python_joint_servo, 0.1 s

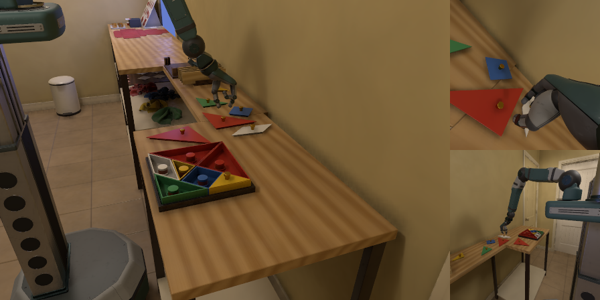R joints 12 69 90 -13 -11, 646 -115 88, -5 -11 -99, 100 -5 -5, 16, tips 15 25 124, 16 68 125, 7 44 74. Torso joints 908. Base. Camera 255 -1203 532, 30 82 -48, 94 -34 -1
arm.servo_j([0.208, 1.204, 1.566, -0.235, -0.195])
arm.gripper.move(0.016)
arm.move_thumb(0.015, 0.025, 0.124)
arm.move_index(0.016, 0.068, 0.125)
arm.move_middle(0.007, 0.044, 0.074)
torso.move(0.908)
base.move(0.000, 0.000, 0.000)

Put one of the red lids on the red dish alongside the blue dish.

arm.servo_j([0.173, 1.251, 1.521, -0.235, -0.206])
arm.gripper.move(0.015)
base.move(0.000, 0.000, -0.001)
